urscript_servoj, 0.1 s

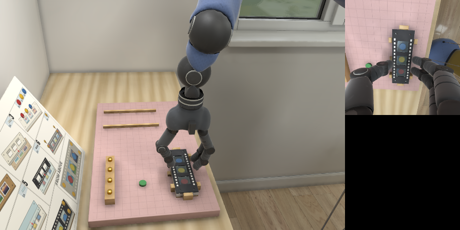R joints 116 18 -121 112 -60 15 -13, 684 -5 938, 1 1 -100, -97 -24 -1, 45, tips 0 -35 177, 15 33 178, -15 33 178. Torso joints 660. Camera 690 643 1502, 4 -84 -55, -99 -9 6
servoj([2.0307, 0.3105, -2.1149, 1.9524, -1.0464, 0.2536, -0.2220])
rq_move(179)
set_thumb([0.000, -0.035, 0.177])
set_index([0.015, 0.033, 0.178])
set_middle([-0.015, 0.033, 0.178])
set_torso([0.660])

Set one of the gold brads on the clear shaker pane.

servoj([2.0463, 0.3140, -2.1049, 1.9531, -1.0579, 0.2734, -0.2234])
rq_move(178)
set_thumb([0.000, -0.035, 0.176])
